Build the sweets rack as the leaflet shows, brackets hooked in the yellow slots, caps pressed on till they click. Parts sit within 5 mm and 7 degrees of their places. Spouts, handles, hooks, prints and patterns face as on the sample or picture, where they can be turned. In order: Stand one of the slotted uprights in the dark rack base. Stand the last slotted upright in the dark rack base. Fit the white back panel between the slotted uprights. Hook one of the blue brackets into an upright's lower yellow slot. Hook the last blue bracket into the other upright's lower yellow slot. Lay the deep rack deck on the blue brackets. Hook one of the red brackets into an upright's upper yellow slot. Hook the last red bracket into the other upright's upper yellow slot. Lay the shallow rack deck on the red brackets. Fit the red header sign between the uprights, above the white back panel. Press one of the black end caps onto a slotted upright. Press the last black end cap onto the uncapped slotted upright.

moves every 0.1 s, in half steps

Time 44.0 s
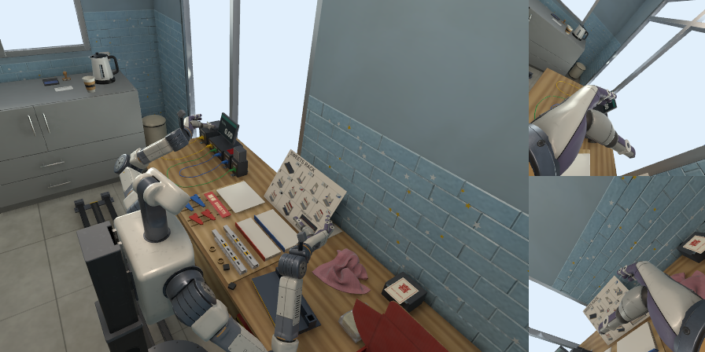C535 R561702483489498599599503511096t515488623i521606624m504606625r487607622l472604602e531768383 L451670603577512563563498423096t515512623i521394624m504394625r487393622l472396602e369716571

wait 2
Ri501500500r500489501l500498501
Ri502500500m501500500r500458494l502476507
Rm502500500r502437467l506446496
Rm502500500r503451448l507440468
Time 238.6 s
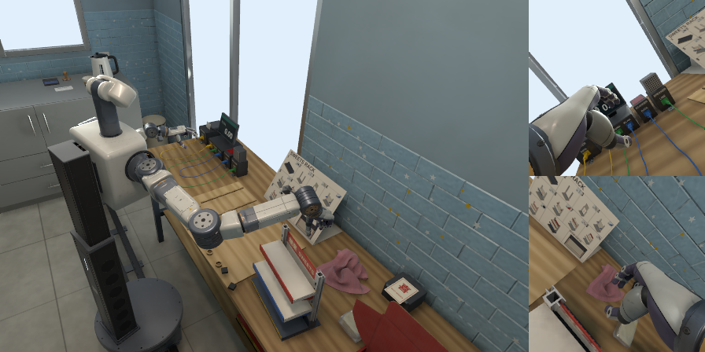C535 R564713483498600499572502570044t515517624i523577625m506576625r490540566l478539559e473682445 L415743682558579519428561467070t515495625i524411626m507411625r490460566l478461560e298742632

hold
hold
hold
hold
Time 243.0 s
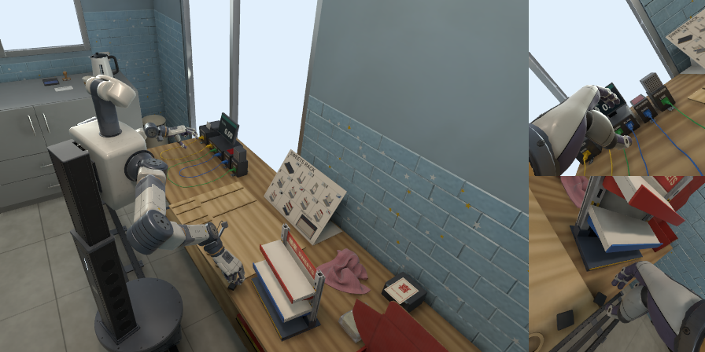C535 R491771472500600500590500456037t515520624i523573626m506573625r490540566l478539560e437670427 L415743683558579518428561467070t515495625i524411626m507411625r490460566l478461560e299742632

R500524502
R500548502e526534505
R502558500e532534506
R502550500e537520509
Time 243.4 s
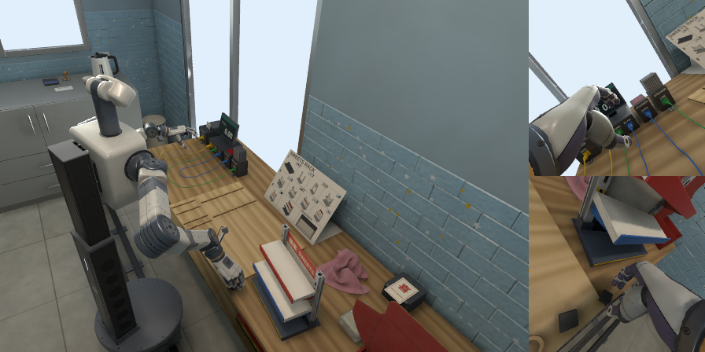C535 R491780472500600500590500456037t515520624i523573626m506573625r490540566l478539560e441675428 L415743683558579519428561467070t515495625i524411626m507411625r490460566l478461560e299742632

R500530500500498500500e528506508
Re513502505
hold
hold
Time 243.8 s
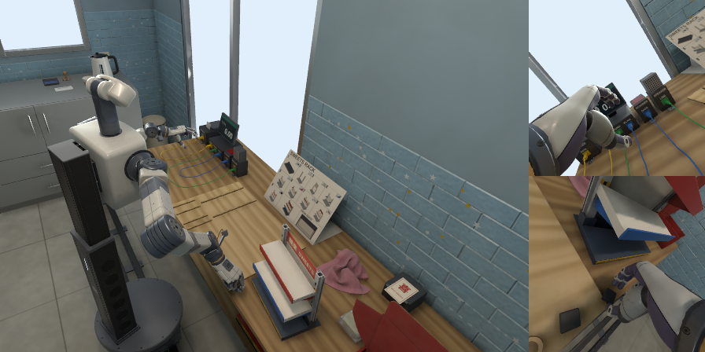C535 R491783472500600500590500457037t515520624i523573626m506573625r490540566l478539560e445676429 L415743683558579518428561467070t515495625i524411626m507411625r490460566l478461560e299742632

hold
Rt500505500i500494500m500495500
hold
Rt500505500i500494500m500495500
Rt500504500i500494500m500495500
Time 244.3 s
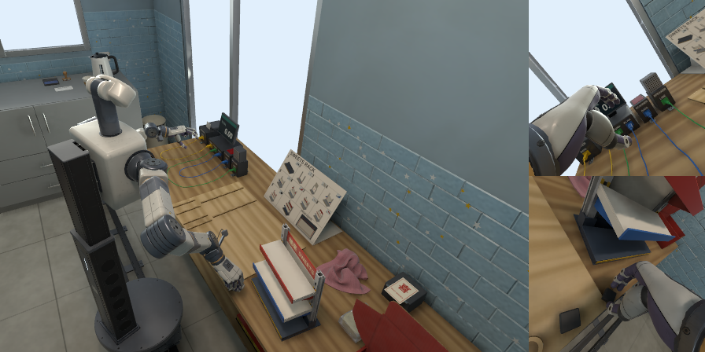C535 R491783472500600500590500457027t515525624i523567626m506569625r490540566l478539560e445676429 L415743683558579518428561467070t515495625i524411626m507411625r490460566l478461560e299742632

Rt500504500i500494500m500495500
Rt500504500i500494500m500495500
Rt500504500i500494500m500495500
Rt500499500i500499500m500495500
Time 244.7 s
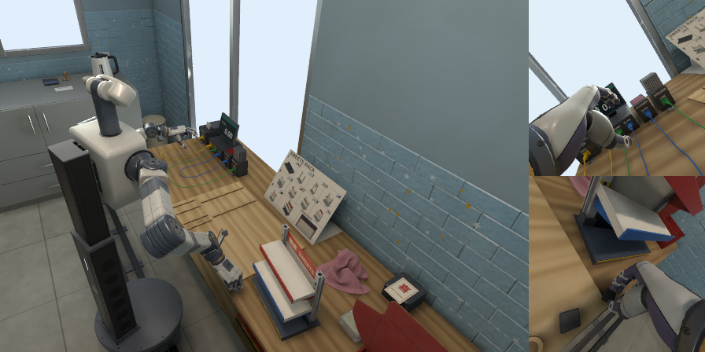C535 R491783472500600500590500457017t515529624i524560626m506562626r490540566l478539560e445676429 L415743683558579518428561467070t515495625i524411626m507411625r490460566l478461560e299742632

Ri500500499m500494500
Rt500504499i500495499m500498499
Rt500509498i499493498m500497498r500500498l501500499
Rr500500497l501500498
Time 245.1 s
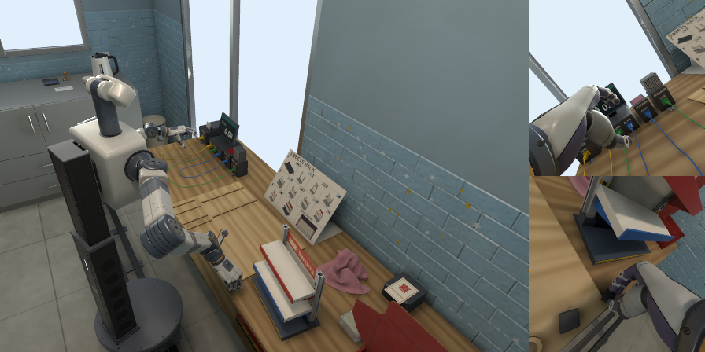C535 R491782472500600500590500457011t515531624i524557625m506559625r490540566l479539559e444676429 L415743683558579518428561467070t515495625i524411626m507411625r490460566l478461560e299742632

Rt500506499i499496499l500500497
Rt501507498i500496499m500497498r500500497
Rt501508498m500496498l500500498
Rt501509497i499495498r500501498l501501498
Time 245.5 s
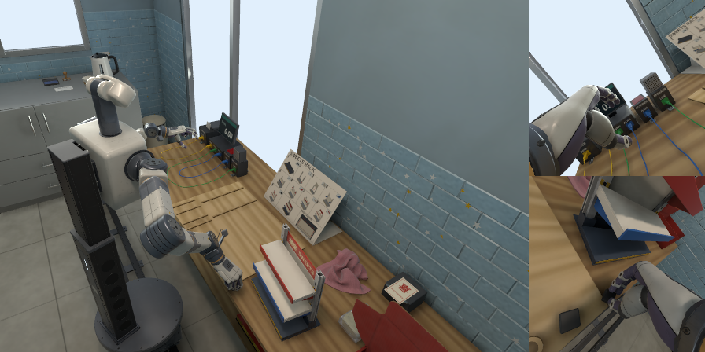C535 R491782472500600500590500457010t514532624i524556625m507560625r490540562l478539556e444676429 L415743683558579518428561467070t515495625i524411626m507411625r490460566l478461560e299742632

Rt502510497m499495498r500501498l501501498
Ri499495498
R500500500t502505499i500500499m500499499r500500501l501500500e507494503
R500498500t501495500i500510500m500507500r500500502l500500502e514490507
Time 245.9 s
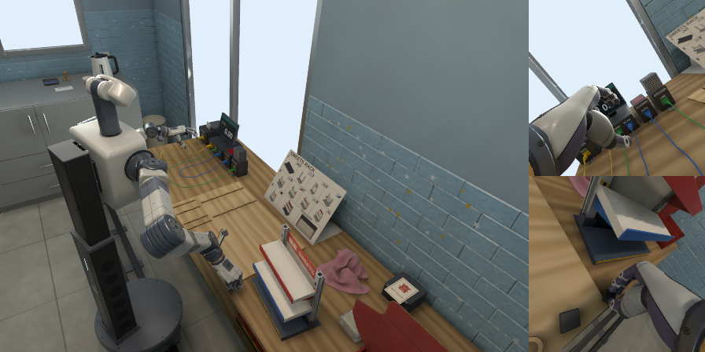C535 R491782472500600500590500457010t514533624i524556625m506560625r490541561l479540555e445676429 L415743683558579518428561467070t515495625i524411626m507411625r490460566l478461560e299742632

R500498500t501489501i500516501m500513501l499499502
Rt500487501i500515501m500512501r500500502l500500502
R498500500r500500502l500500502
R498500502500498498500e511496506
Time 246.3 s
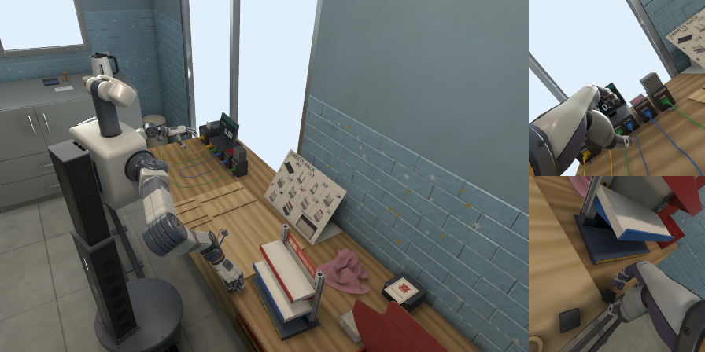C535 R491782472500600500590500457036t515521624i524573626m506573626r490541563l479540557e446675429 L415743683558579518428561467070t515495625i524411626m507411625r490460566l478461560e299742632

R499500504500496498500r500500502l500500502e518490508
R499500504500496500500e516488507
Rr500500502l500499501e509496506
R500500502
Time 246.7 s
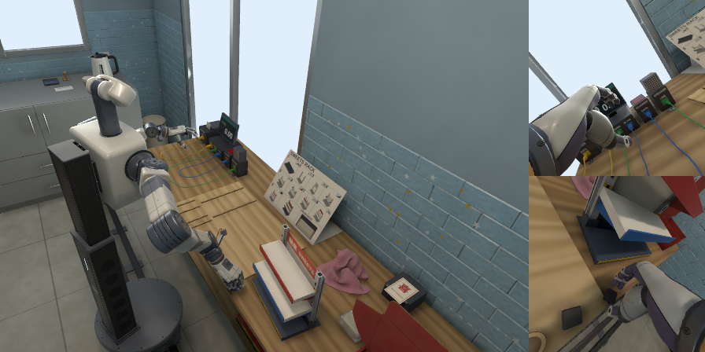C535 R491782473500600500591500459038t515520624i524573626m506573626r490541565l478540559e449673431 L415743683558579519428561467070t515495625i524411626m507411625r490460566l478461560e299742632

R500500500
hold
hold
R500506500500498500500
R500512500500496500500e518498508
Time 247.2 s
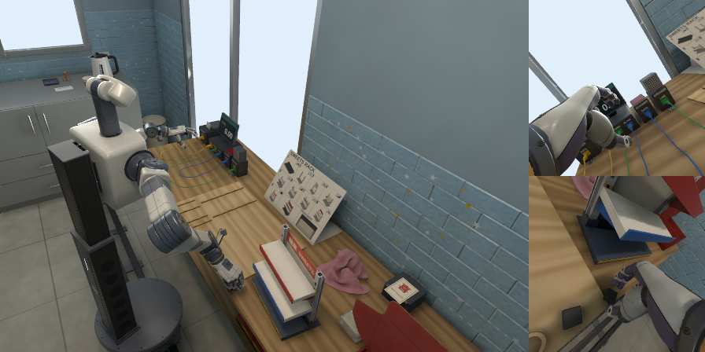C535 R491783473500600500591500459038t515520624i524574626m506573626r490541566l478539559e449673431 L415743683558579518428561467070t515495625i524411626m507411625r490460566l478461560e299742632

R502516500500496500500e527496513
R502514500500496500500e528496515
R502508500
hold
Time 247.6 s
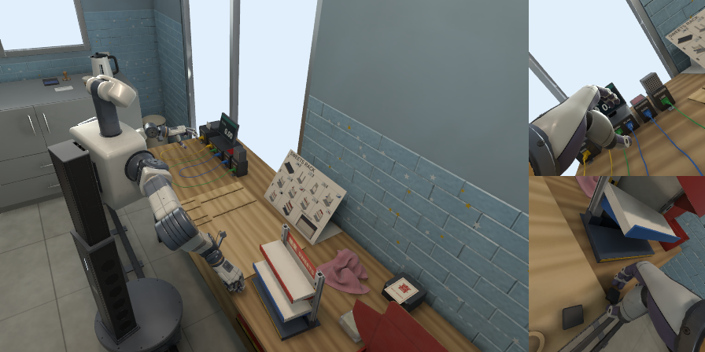C535 R491785473500600500592500461038t514520624i524574626m506573626r490541566l478539559e454672433 L415743683558579518428561467070t515495625i524411626m507411625r490460566l478461560e299742632

hold
Rt501501500
R500502500
Rt500505500i500494500m500494500
hold
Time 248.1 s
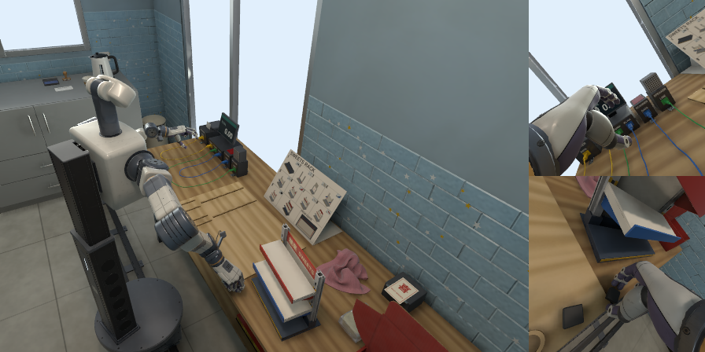C535 R491785473500600500592500461034t514521624i524570626m506570626r490541566l478539559e454672433 L415743683558579518428561467070t515495625i524411626m507411625r490460566l478461560e299742632

Ri500494500m500494500
Rt501505500i500494500m500494500
Rt501505500i500494500m500494500
Rt500506500i500499500m500499500
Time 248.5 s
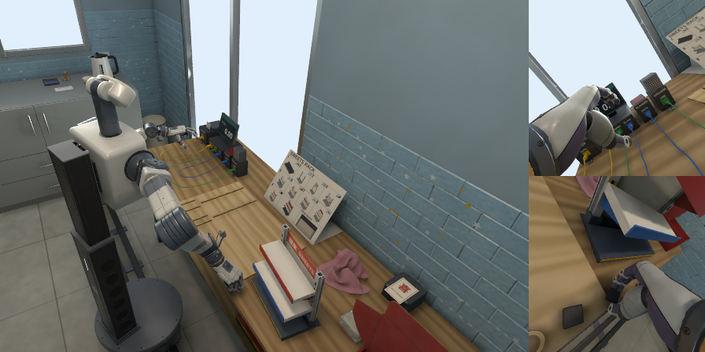C535 R491785473500600500592500461025t515524625i524564626m506564626r490541566l478539559e454672433 L415743683558579518428561467070t515495625i524411626m507411625r490460566l478461560e299742632

Rt500506499m500500499
Rt500507499
Rt500503499i500497499m500498499
Rt501508498i499493498m500494498r500500499l501500499
